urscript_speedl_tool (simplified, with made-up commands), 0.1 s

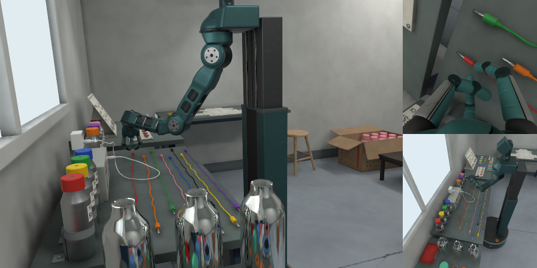R -388 393 1688, -9 89 44, 18 45 -88, 27, tips 0 30 106, 16 9 153, -15 9 153. Base. Camera 447, -1 20 98, 100 5 0

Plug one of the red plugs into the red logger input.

speedl(in_tool([-0.003, -0.016, 0.077, 0.07, 0.00, -0.10]), a=5)
rq_move(208)
set_thumb([0.000, 0.000, 0.000])
set_index([0.000, 0.000, 0.000])
set_middle([0.000, 0.000, 0.000])
set_base([0.000, 0.000, 0.00])
